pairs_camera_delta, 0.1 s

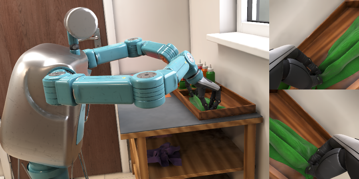R 292 72 1142, 8 96 28, 99 -11 10, 0, tips 16 38 124, 21 50 125, 7 50 125. L 270 21 1327, 9 96 27, -99 12 -11, 0, tips 15 -39 124, 21 -53 126, 2 -49 124. Base. Camera 442, -9 -96 -28

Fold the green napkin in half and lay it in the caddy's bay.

R: position x=+0 y=+2 z=+1 rotation rx=+0.0 ry=+0.0 rz=+0.1 thumb thumb_x=+4 thumb_y=+32 thumb_z=-16 index index_x=-2 index_y=-23 index_z=-12 middle middle_x=-1 middle_y=-10 middle_z=-5 | L: position x=+0 y=+2 z=+1 thumb thumb_x=+5 thumb_y=-34 thumb_z=-17 index index_x=-2 index_y=+23 index_z=-11 middle middle_x=+2 middle_y=+9 middle_z=-5
